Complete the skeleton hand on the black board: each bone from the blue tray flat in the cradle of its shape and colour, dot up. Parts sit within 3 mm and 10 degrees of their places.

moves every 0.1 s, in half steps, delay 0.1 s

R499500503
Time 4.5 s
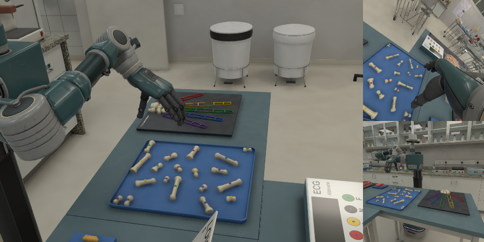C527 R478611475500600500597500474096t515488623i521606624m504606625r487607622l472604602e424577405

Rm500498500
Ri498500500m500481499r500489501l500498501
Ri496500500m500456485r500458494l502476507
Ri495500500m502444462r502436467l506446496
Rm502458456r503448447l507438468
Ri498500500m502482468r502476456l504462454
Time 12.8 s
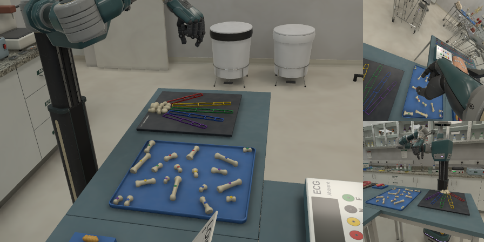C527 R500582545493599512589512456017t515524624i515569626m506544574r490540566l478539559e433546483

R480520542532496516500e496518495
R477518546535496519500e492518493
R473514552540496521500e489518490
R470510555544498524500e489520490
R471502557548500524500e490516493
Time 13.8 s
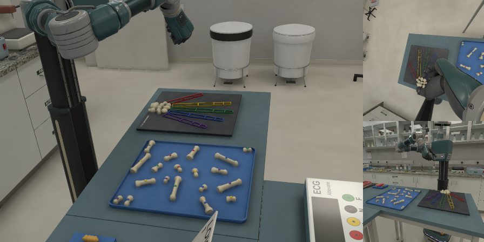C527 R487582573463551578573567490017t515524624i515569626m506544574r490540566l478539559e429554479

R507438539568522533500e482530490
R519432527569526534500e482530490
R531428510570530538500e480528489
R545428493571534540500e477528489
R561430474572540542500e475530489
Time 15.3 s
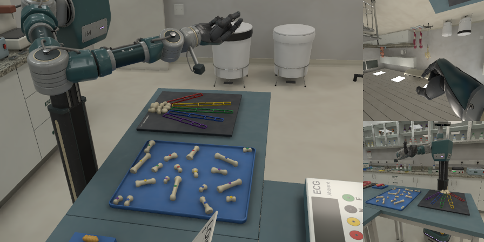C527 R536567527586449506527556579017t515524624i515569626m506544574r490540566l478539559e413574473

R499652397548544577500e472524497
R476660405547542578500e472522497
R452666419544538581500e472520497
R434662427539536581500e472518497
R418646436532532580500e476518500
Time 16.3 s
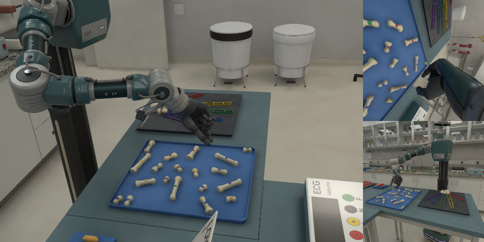C527 R506640486554575462520533592017t515524624i515569626m506544574r490540566l478539559e399585473

R420528475511494543500e488514503
R424518478513492538500e491514504
R427508481514492535500e491512504
R431504483514490531500e493512503
R435500488515490528500e495510503
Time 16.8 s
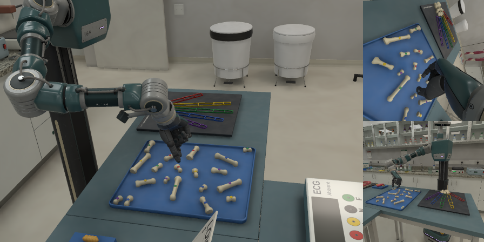C527 R485647481526593475504525597017t515524624i515569626m506544574r490540566l478539559e395588474

R439496491514490525500e495512504
R445494495514490522500e495508504
R449492495514490520500e497506503
R456490496514490516500e499506503
R462492498513490514500e499506503
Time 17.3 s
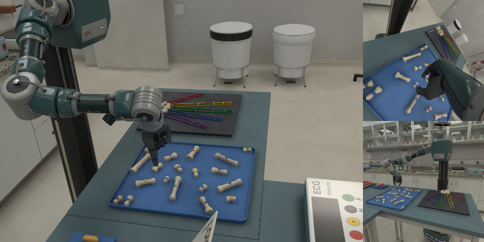C527 R470646479510599489492512599017t515524624i515569626m506544574r490540566l478539559e392591474

R467492500511492510500e499508503
R473492499509494509500
R480492500506496508500
R485494500504498505500
R490496502503498503500
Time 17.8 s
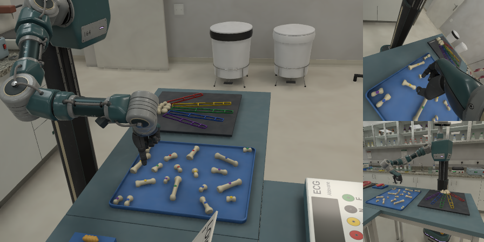C527 R462644479501600499485501599017t515524624i515569626m506544574r490540566l478539559e391592475

hold
hold
hold
R500552504498502501500
R500600504
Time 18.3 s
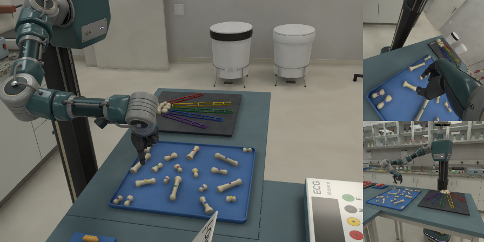C527 R461645478500600500484500599017t515524624i515569626m506544574r490540566l478539559e391592475

R500592504498502501500
R501544502
R499512503
hold
hold
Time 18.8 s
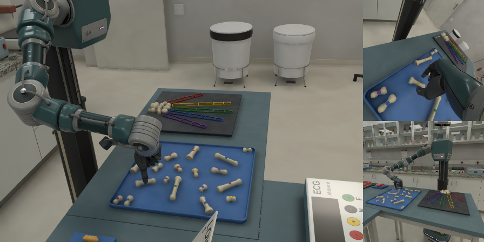C527 R461660479499600500486500599017t515524624i515569626m506544574r490540566l478539559e393597478

R499498503
hold
R499502503
R499508503
R499512503
R499512503
R499510503
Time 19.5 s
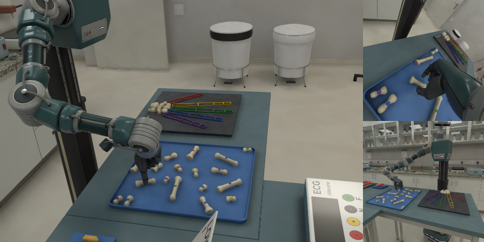C527 R461662479500600500486500599017t515524624i515569626m506544574r490540566l478539559e393598478

R497510503
R497510503
R499510503
R499510503
R499512503
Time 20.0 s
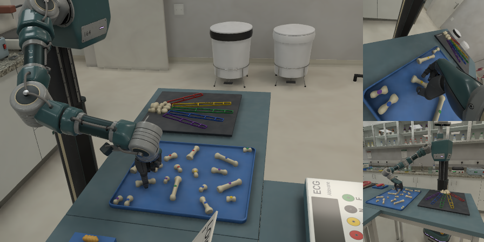C527 R461665479500600499486500599017t515524624i515569626m506544574r490540566l478539559e394599479

R499512503
R499498503
hold
Ri499500500
hold
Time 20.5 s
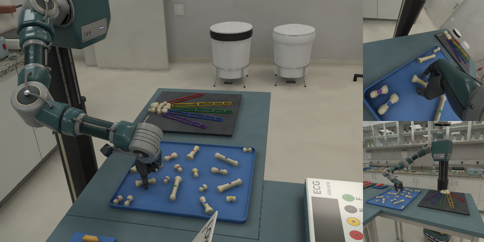C527 R461666479499600500486500599018t515524624i516569626m506544574r490540566l478539559e394599479

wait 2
Rt500504500i500497500
Rt500505500i500495500
Rt500505500i500495500
Rt500505500i501494500
Rt500504500i501494500
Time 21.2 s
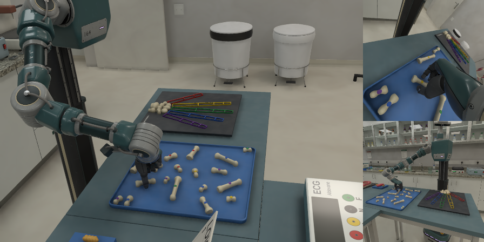C527 R461666479500600500486500599011t515528624i515565626m506544574r490540566l478539559e394599479

Rt500504500i501494500
Rt499504500i500494500
Rt499505500
Rt500501500i500498500
Rt501505498i501494498m500500499r500500499
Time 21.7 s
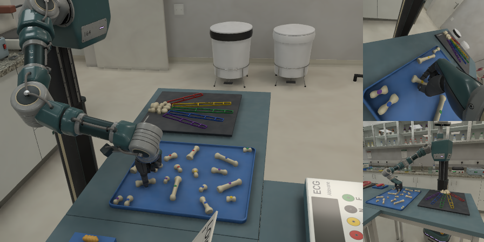C527 R461665479500600500486500599002t515534625i516558626m506544574r490540566l478539559e394599479

Rt501509497i502490496m500500497r500500497l501501498
hold
Rt501510497i502491497m500500497r500500497l501501497
R499496503i501491497m500500497r500500497
R499482503m500500497l500500498
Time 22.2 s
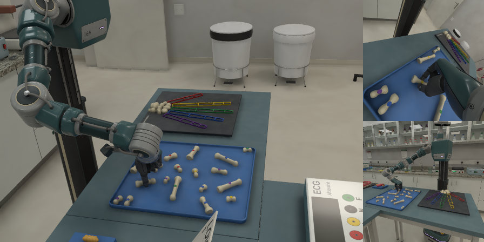C527 R461666479500600500486500599001t515534624i517556625m506544571r490540563l479540557e394599479

R501466506m500500497r500500497l500500498
R506462523
R516466545501502497500m500500497r500501497l500501498
R530472579502504499500
R539476605500506500500m500500497r500501498l500501498
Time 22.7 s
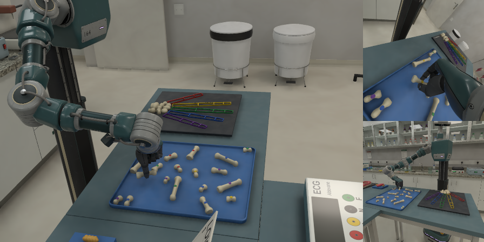C527 R463659483500600500486500599001t515535624i516557625m506544567r490540559l479540554e393598478

R546482624500506500500
R548488628500508500500m500500497r499501498l500501498
R549494630500508500500e544524528
R550498629500508500500
R550498629502508499500
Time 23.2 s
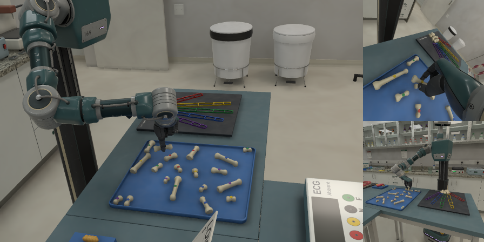C527 R474655509500600499491501600001t515535624i516557625m506544564r490542557l478541551e401604484

R549498630502508499500
R549498630501506497500
R549498630499506498500
R549498630500508500500
R549498630500508500500
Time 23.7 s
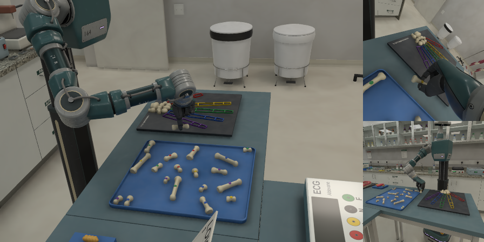C527 R489655545500600500498500600001t515535624i516557625m506544563r490542556l478542551e416611496

R549498630501508497500
R549500630501508497500
R548500628499508498500
R548500628500506500500
R546502624500506500500e564482581
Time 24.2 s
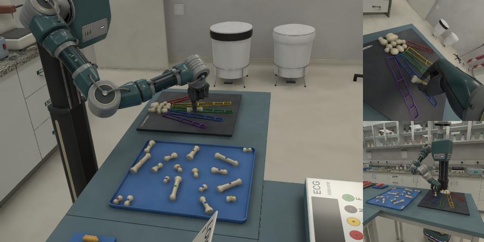C527 R502655578500600500505500600001t515535624i516557625m506544563r490542556l478542551e433614516

R544504614499506498500e566462562
R534504588501506497500e555458543
R522504558501504497500e538466529
R508510527e519480513
R502514508e508492503
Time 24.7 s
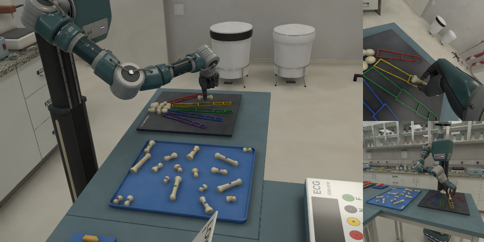C527 R512656604500600499510501600001t515535624i516557625m506544563r490542556l478542551e448606531

R499512498e501498497
hold
hold
R496498502
R496500502
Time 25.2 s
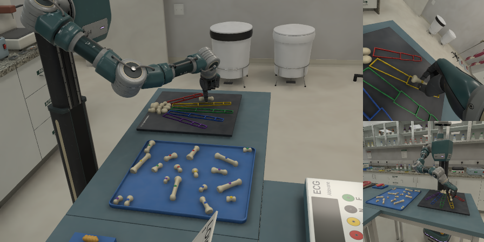C527 R513658604500600500510500599001t515535624i516557625m506544563r490542556l478542551e449605531

R496504500
R497510497e503494497
R497514497e504492494
R497516499e505492497
R496514502e504494500
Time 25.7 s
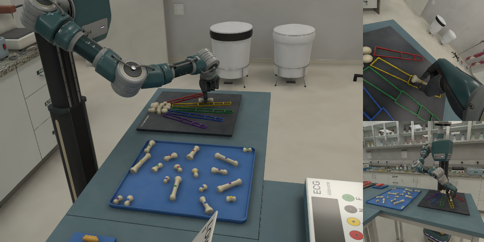C527 R513660604500600500510500599001t515535624i516557625m506544563r490542556l478542551e449604530

R499508503e506492499
hold
hold
hold
R498502501500498500500t501507498i501493498m500501500r500501500
Rt500502499i500498499m500501500e506492499
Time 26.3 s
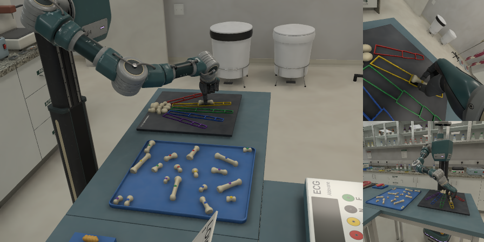C527 R513662604500600500510500600001t515535624i516557625m506544563r490542556l478542551e450603530

Rt500499500i500501500m500499500r500499500
Rt500499500i500501500m500499500r500499500
Rt500498500i500501500
R497498499t500497500i500502499
R497484499t500493500i499507499m500500502r500500501l500499501e507486492
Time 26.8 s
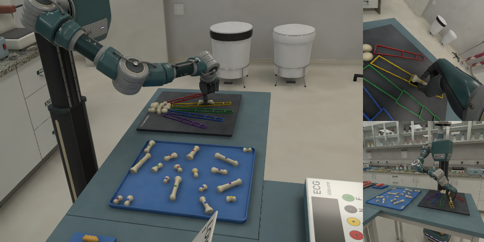C527 R513662604500600500509500600002t515534624i516559626m506544563r490541556l478542551e451602530

R497470497500502500500t500491501i499509500r500498503e508478483
R494468483500508500500t500495500m500499506r500499506l501498505e498484468
R486478460501518502500t500498500i500503500r500499504l501499504e484496446
R478486424501532502500m500500503r500500503e463502414
R470490397500542500500m500499504r500500502l501499503e442502392
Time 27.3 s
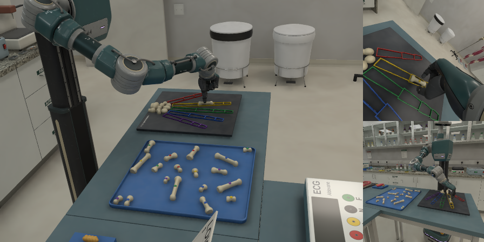C527 R511657600500600500515500599014t515526624i515568625m507543568r490540561l479540555e450599523

R465492380500550500500r500500502e419510390
R462494379500552500500m500499503r500500502l500499503
R462498379501552502500m500501502r500500502l500500502
R464500378501552502500r500500502
R466500377498552501500r500500502
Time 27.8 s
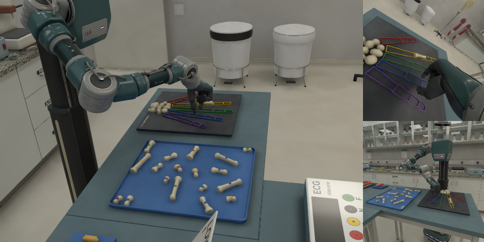C527 R503655570500600500555500583014t515526624i515568625m507542572r490540564l479539559e429600496

R466500379498554501500m500501501
R466500379498554501500m500501502
R464502378500552500500
R464500378500552500500
R464500378498552501500
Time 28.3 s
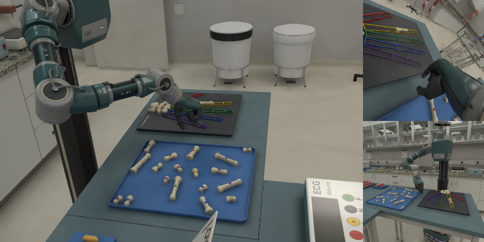C527 R493655538500600501587499549015t515526624i515568625m507543574r490540566l479539559e404599481

R466500379498552501500
R466502379498552501500e428472478
R466502377500554500500e434470480
R466504377498552501500
R466508383498550501500
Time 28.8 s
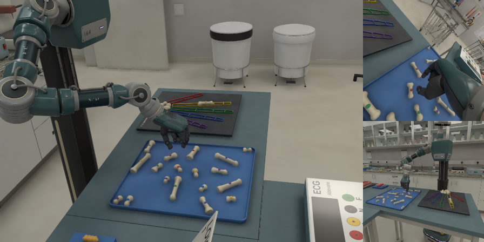C527 R484655506500600501600500503015t515526624i515568625m507544575r490540566l479539559e383593475

R469510393498546501500
R473516418500536500500
R483518444500526500500
R492518473
R497516495498504501500
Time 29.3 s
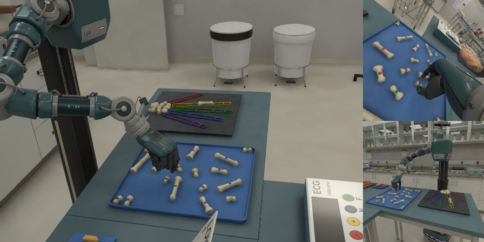C527 R476659481500600501595500468015t515526624i515568625m507544575r490540566l479539559e373590474

R500510504
hold
hold
hold
R499502503
R499506503500502500500
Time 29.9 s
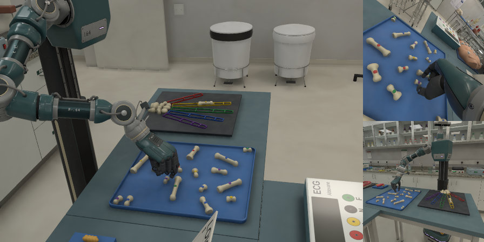C527 R476661480500600500594500466015t515526624i515568625m507544575r490540566l479539559e374591474

R500510504
R500510504500504500500
R497510503
R497510503
R499510503
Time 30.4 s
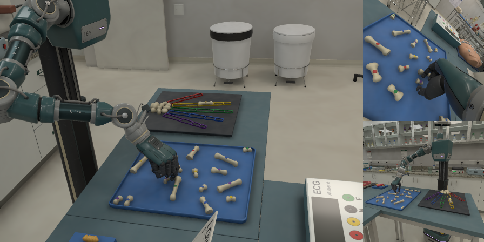C527 R476664480500600501593500464015t515526624i515568625m507544575r490540566l479539559e374592475

R500512504500502500500
R500508504
hold
Ri500500501
hold
Ri500501501
Rt500504500i500496500
Ri500495500
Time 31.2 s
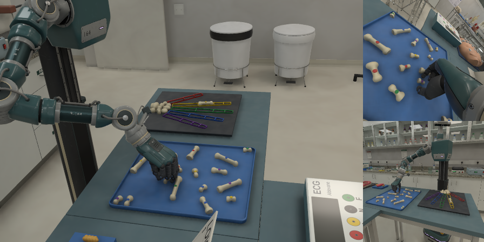C527 R476665480500600501593500463014t515526624i515567626m507544575r490540566l479539559e374594476

R499502503498498501500i500494500
Rt500503501i501493500
R496502502t500503500i501493499
Rt500504500i501493499
Rt500505500i501494500
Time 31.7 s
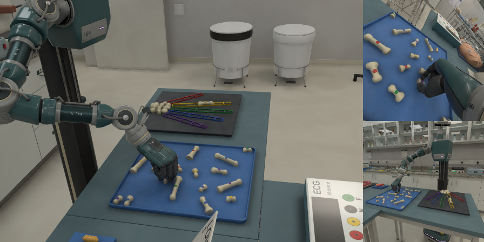C527 R476665480501600500593499464007t515530625i515562626m507544575r490540566l479539559e374594476

Ri500496500
Rt499504500i500495500
Rt500503499i501496499m500500499
Rt500507497i501492497m500500497r500501498l500501498
Rr500500497l501500497
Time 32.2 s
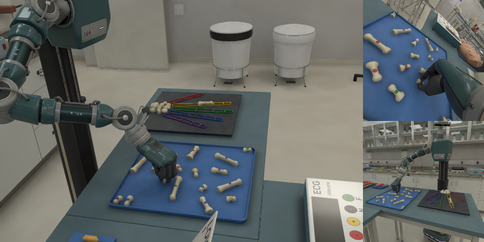C527 R476665480500600500593500464000t515534625i516556626m507544575r490540566l479539559e374594475

Rt501509498i501491497m500500497l501500497
Rm500500497r500500497l501500498
R497492503m500500497r500500497l500500498
R497476503m500500497l500500498
R504462514500496500500m500500497r500500497l500501498
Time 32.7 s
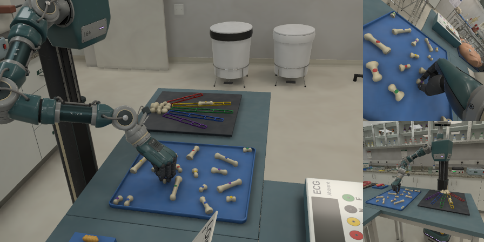C527 R476665480500600500593500464000t515535625i516555626m507544570r490540562l479539556e374593475

R512460532500486500500
R523468560498474501500m500500497r500501498l500501499
R533474586500462500500e537500499
R540480607500454500500e549504502
R542486611500450500500r500501499l500501499
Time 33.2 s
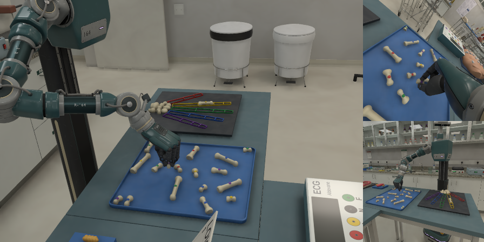C527 R480657491500600500598500480000t515535625i516555626m507544565r490541559l479540553e378592474

R542492615500448500500
R542496615502448499500
R544498616502448499500
R544498616500448500500
R543498617500448500500
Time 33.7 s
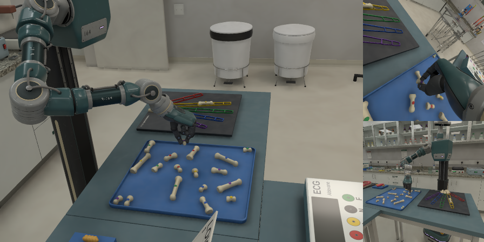C527 R492655519500600500597500525000t515535625i516555626m507544565r490541558l478541552e395596478

R542500615502448499500
R540502611502448499500
R540504607499452498500e588502543
R532504589499460498500
R523504564500472500500
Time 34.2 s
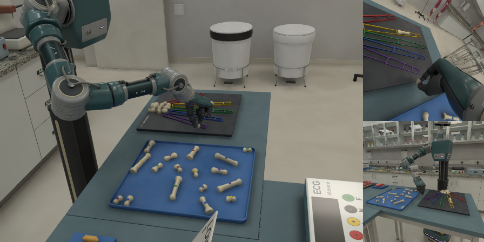C527 R502656545500600500578500563000t515535625i516555626m507544565r490541558l478541552e418599487

R510508537502484499500
R503514516
R498514505500498500500
hold
hold
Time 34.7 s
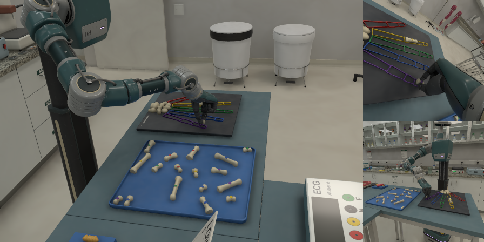C527 R507659557500600500565500576000t515535625i516555626m507544565r490541558l478541552e425600493

hold
R502502504500498500500
R503508503500496500500
R503514503
R501516502
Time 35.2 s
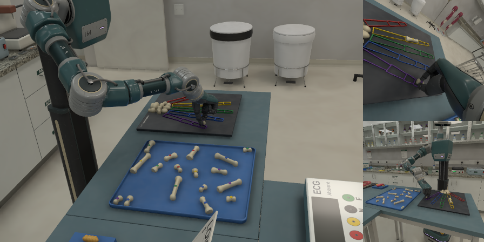C527 R508660557500600500564500577000t515535625i516555626m507544565r490541558l478541552e426600493

R499512503
R499508503
hold
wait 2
Rt501504499i501496499
Rt499500500i500499500
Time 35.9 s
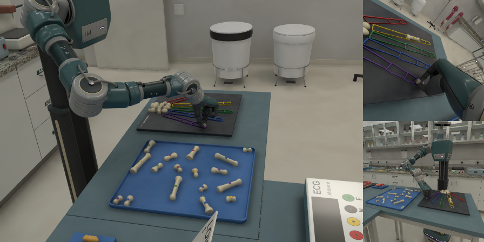C527 R508662557500600500564500577000t515535625i516555626m507544565r490541558l478541552e426601494

Rt500499500i500501500
Rt500498500i500502500
Rt500498500i499503500
R499498503t500498500i499504500
R499484503t500492499i498511499m500500502r500500502l500499502
